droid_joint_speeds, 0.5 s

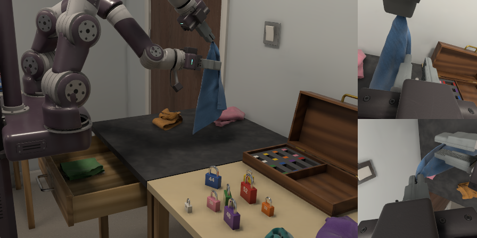R joints -14 17 -12 100 -15 35 108, 563 -102 1198, 66 1 -75, -75 -9 -66, 3. L joints -48 25 22 89 58 -51 -28, 563 -147 1111, 98 -11 -17, -8 -99 14, 22. Torso joints 671. Base. Camera -171 -1282 1363, 45 84 -31, 89 -46 2

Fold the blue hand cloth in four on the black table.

[0.00, 0.00, 0.00, 0.00, 0.00, 0.00, 0.00, 0.94, 0.00, 0.00, 0.00, 0.00, 0.00, 0.00, 0.00, 0.76, 0.000, 0.000, 0.000, 0.000]
